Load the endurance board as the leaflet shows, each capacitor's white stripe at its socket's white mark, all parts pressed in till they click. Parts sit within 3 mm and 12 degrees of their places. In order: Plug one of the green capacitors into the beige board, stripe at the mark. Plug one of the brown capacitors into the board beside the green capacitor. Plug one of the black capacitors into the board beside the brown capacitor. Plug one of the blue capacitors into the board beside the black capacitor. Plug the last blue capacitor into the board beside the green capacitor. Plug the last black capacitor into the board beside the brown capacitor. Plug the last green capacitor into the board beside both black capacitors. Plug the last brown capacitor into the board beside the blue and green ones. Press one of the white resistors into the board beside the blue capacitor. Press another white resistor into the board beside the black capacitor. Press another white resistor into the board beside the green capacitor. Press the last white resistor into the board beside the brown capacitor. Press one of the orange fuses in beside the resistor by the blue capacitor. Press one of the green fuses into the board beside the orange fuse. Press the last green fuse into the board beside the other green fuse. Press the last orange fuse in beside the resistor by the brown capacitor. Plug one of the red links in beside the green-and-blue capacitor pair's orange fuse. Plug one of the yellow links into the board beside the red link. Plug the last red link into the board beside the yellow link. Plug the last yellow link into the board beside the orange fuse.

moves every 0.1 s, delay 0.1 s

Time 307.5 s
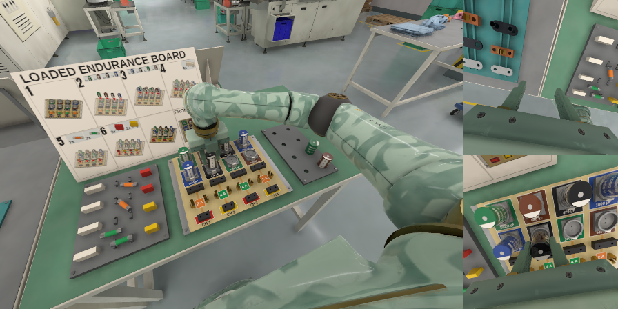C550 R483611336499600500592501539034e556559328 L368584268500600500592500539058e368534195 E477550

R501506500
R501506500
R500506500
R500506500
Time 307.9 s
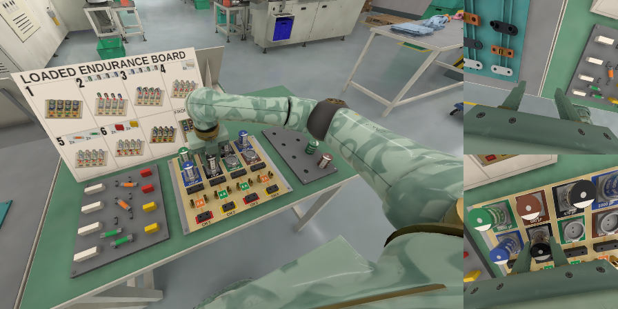C550 R483614337499600500592501539034e556561327 L368584268500600500592500539058e368534195 E477550

R501507499
R501509499500499499500
R501511499
R501512500
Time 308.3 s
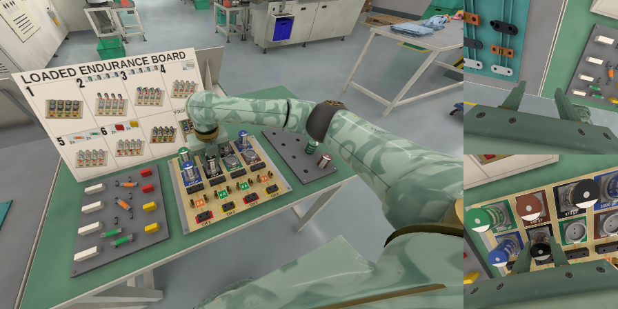C549 R482615337500600500592500539034e555562327 L368584268500600501592500539058e368534195 E477550

hold
hold
R501505500
R501501500
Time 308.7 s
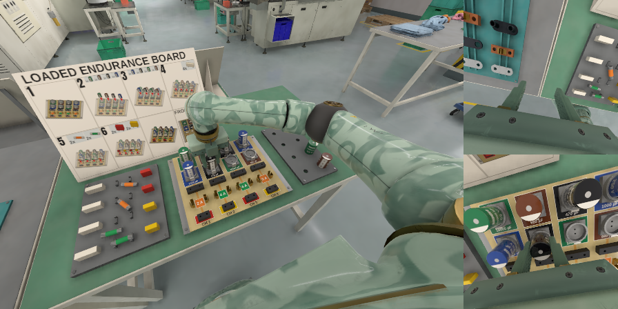C549 R482615337500600500592500539034e555562327 L368584268500600501592500539058e368534195 E477550

R501499500
R501498500
R501498500500500500500
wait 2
R501498500500500500515
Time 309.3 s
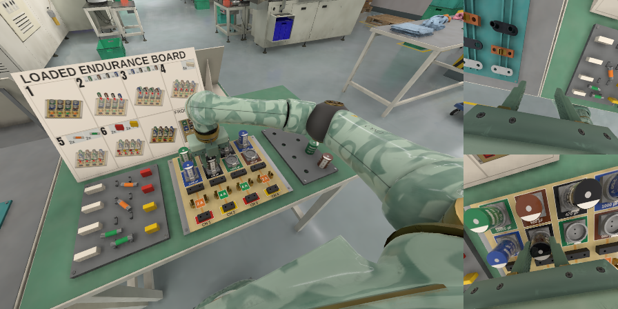C550 R483615336499600500592501539034e556562327 L368584268500600500592500539058e368534195 E477550

hold
hold
hold
R500497499
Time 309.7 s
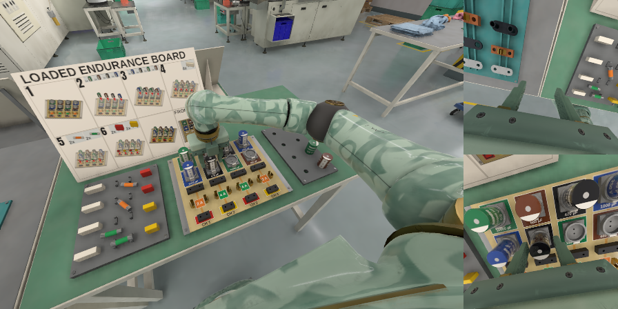C550 R483615337499600500592501539049e556562327 L368584268500600500592500539058e368534195 E477550

R500491499
R501482499500499500500
R503473500500496500500
R513471502500492500500
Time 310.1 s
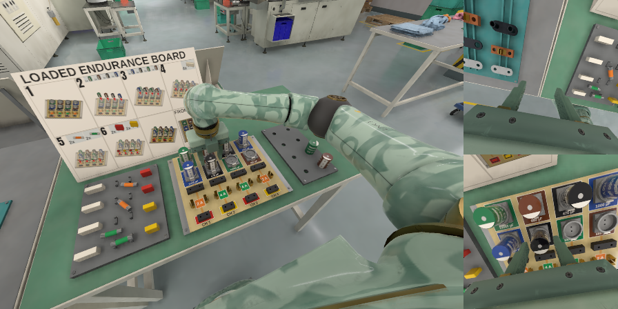C550 R483608337499600500591501542049e556557328 L368584268500600500592500539058e368534195 E477550

R529475506500489499500
R543483510500488499500e538494499
R551490511499488500500e545500494
R555495512499488500500e548501490
